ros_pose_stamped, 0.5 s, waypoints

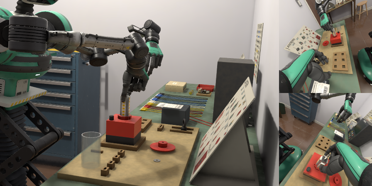R 473 -46 188, -24 0 -97, 1 100 0, 23, tips 15 21 125, 15 74 126, 6 43 74, -10 41 66, -22 39 59. L 466 283 236, -15 -8 -99, -46 89 -1, 32, tips 15 -23 124, 23 -70 126, 6 -71 126, -10 -40 66, -22 -40 60. Base. Camera 800 -1215 438, -23 95 -19, 97 24 4
right_pose: {position: {x: 0.4727, y: -0.0460, z: 0.1881}, orientation: {x: -0.005, y: -0.993, z: -0.002, w: 0.121}}
right_gripper: {position: 0.0225}
right_thumb: {thumb_x: 0.0150, thumb_y: 0.0211, thumb_z: 0.1247}
right_index: {index_x: 0.0151, index_y: 0.0742, index_z: 0.1259}
right_middle: {middle_x: 0.0058, middle_y: 0.0431, middle_z: 0.0741}
right_ring: {ring_x: -0.0101, ring_y: 0.0405, ring_z: 0.0656}
right_little: {little_x: -0.0217, little_y: 0.0395, little_z: 0.0594}
left_pose: {position: {x: 0.4657, y: 0.2832, z: 0.2360}, orientation: {x: 0.233, y: -0.969, z: 0.024, w: 0.083}}
left_gripper: {position: 0.0321}
left_thumb: {thumb_x: 0.0151, thumb_y: -0.0231, thumb_z: 0.1244}
left_index: {index_x: 0.0234, index_y: -0.0699, index_z: 0.1255}
left_middle: {middle_x: 0.0060, middle_y: -0.0705, middle_z: 0.1255}
left_ring: {ring_x: -0.0097, ring_y: -0.0405, ring_z: 0.0662}
left_little: {little_x: -0.0218, little_y: -0.0395, little_z: 0.0596}
base: {forward: 0.0000, left: 0.0000, turn_left: 0.000}

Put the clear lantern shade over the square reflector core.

right_pose: {position: {x: 0.4728, y: -0.0458, z: 0.1881}, orientation: {x: -0.005, y: -0.993, z: -0.002, w: 0.121}}
right_gripper: {position: 0.0170}
right_thumb: {thumb_x: 0.0149, thumb_y: 0.0228, thumb_z: 0.1245}
right_index: {index_x: 0.0151, index_y: 0.0697, index_z: 0.1258}
right_middle: {middle_x: 0.0058, middle_y: 0.0440, middle_z: 0.0741}
right_ring: {ring_x: -0.0103, ring_y: 0.0405, ring_z: 0.0648}
right_little: {little_x: -0.0209, little_y: 0.0395, little_z: 0.0589}
left_thumb: {thumb_x: 0.0149, thumb_y: -0.0232, thumb_z: 0.1244}
left_ring: {ring_x: -0.0098, ring_y: -0.0406, ring_z: 0.0654}
left_little: {little_x: -0.0216, little_y: -0.0395, little_z: 0.0597}
base: {forward: -0.0001, left: 0.0000, turn_left: 0.000}
